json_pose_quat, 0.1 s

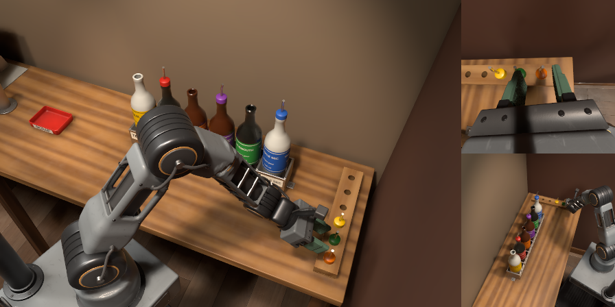R 457 -322 941, 34 -75 -58, -91 -41 0, 45. Camera -84 -461 1844, 52 40 -76, 62 -78 1
{"arm": {"position": [0.457, -0.322, 0.941], "rotation": [0.251, 0.747, -0.479, 0.387], "gripper": 0.045}}

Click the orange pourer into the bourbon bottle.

{"arm": {"position": [0.461, -0.328, 0.930]}}
